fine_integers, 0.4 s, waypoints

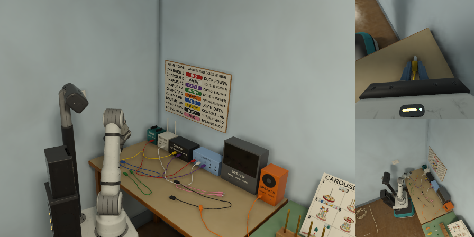R 203 499 24, -39 31 -87, 17 95 26, 17. Base. Camera -265 -1194 970, 46 81 -36, 87 -49 3
20297,49912,2387,-1527,-26862,-4108,1657,0,0,0

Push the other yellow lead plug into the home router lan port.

20411,50288,1429,-2260,-26902,-956,1655,-4,1,-3
